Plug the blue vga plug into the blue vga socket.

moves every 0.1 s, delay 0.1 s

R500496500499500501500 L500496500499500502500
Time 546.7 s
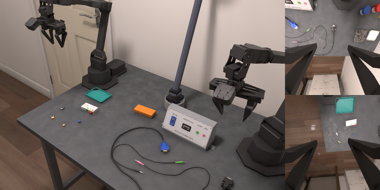C535 R402636541501600501579500439066 L568637414501600501578499438066

R504498498499499502500
R510501495498496502500
R520507488498492504500
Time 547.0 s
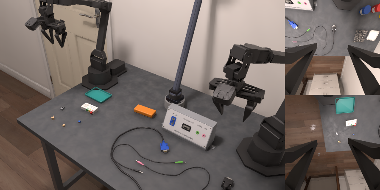C535 R402636541500600502579501439066 L568637413501600501578499438066

R531512481497487505500
R541517474496483507500
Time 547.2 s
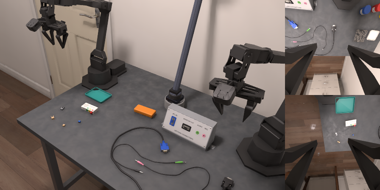C535 R404637539499600501581501442066 L568637413501600501578499438066

R548521469495479508500
R553524465495478508500
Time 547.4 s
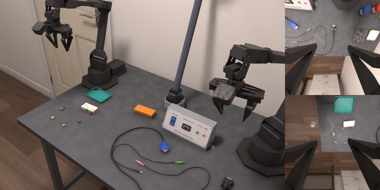C535 R411640535496600500586503450066 L568637413501600501578499438066

R556527463495477508500
R557527462494478507500
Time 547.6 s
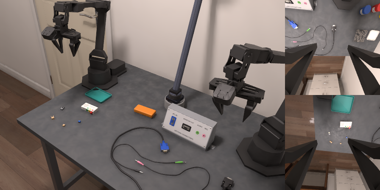C535 R419645529492600497592506460066 L568637413501600501578499438066

R557528461494480507500
R556528461494481506500
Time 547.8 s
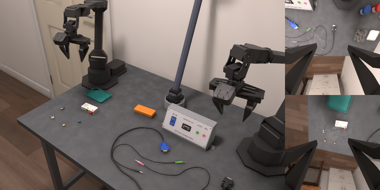C535 R425648525489599494595508469066 L568637413501600501578499438066

R557528461494483506500
R557526461492484505500
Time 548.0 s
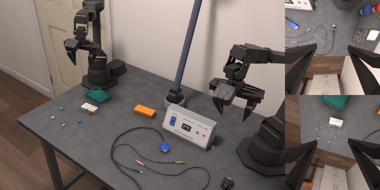C535 R436654517486598489598511481066 L568637413501600501578499438066

R558524460491486504500
R559522459489487502500
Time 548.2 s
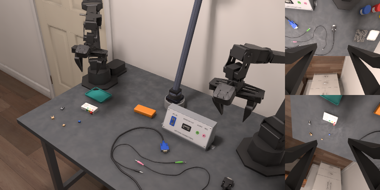C535 R445658511485598485598514489066 L568637413501600501578499438066

R560521459489489501500
R561520457488490500500
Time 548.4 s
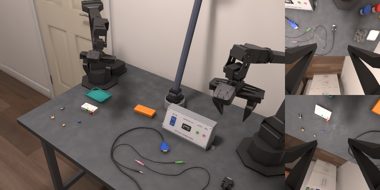C535 R454663505484597480599515495066 L568637413501600501578499438066

R561519456487491499500
R561519456487492498500
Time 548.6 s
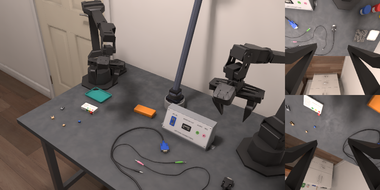C535 R463667499485595474599515499066 L568637413501600501578499438066

R561519456487492497500
R561519457487493496500
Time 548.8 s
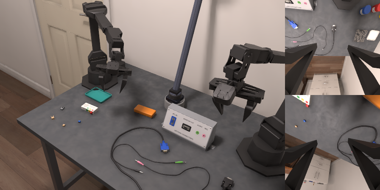C535 R471672492487594468599515502066 L568637413501600501578499438066

R562518457486493495500
R563517457486494494500
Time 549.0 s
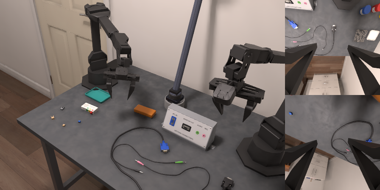C535 R478675488488593464599514504066 L568637413501600501578499438066

R564517458486494492500
R564516459486495491500
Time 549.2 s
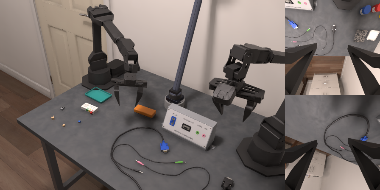C535 R489681480493590457599511507066 L568637413501600501578499438066

R562515460486495490500
R558513463487496490500
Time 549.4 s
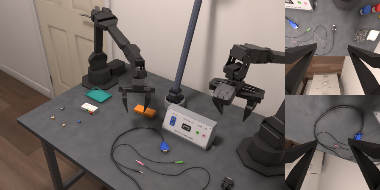C535 R498685474497588452599508508066 L568637413501600501578499438066

R551509468488496491500
R542504474490496492500
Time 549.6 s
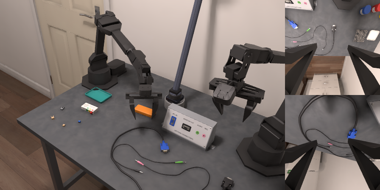C535 R506689469502585447599504510066 L568637413501600501578499438066

R534500479492497493500
R525496484
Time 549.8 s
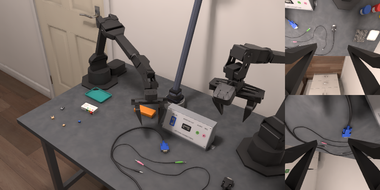C535 R512692465505583444599502512066 L568637413501600501578499438066

R517492489495499496500
R512489492
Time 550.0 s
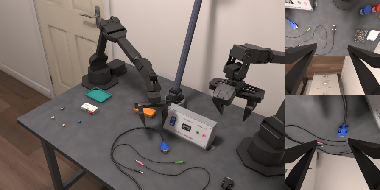C535 R514693463507582443599500512066 L568637413501600501578499438066

hold
R508487496
